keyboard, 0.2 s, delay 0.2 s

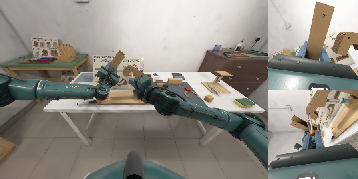R -8 243 372, -53 15 84, 26 97 -1, 14. L -132 224 516, 7 -17 98, 76 65 6, 37. Base. Head 0 38. Camera 513, 0 62 79, 100 0 0

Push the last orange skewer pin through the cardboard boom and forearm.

R> a1 w3 x14 L> f17 w4 x37
